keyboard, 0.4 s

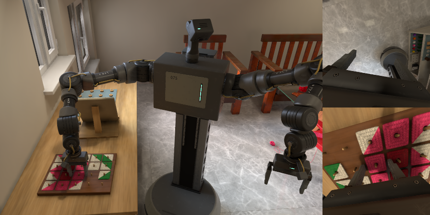R -395 910 894, 0 100 0, -100 0 -4, 64. L 463 718 655, 0 100 0, -93 0 36, 110. Base. Camera 947, 1 51 86, 100 -1 0

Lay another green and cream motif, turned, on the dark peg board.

R> a5 r21 w5 z4
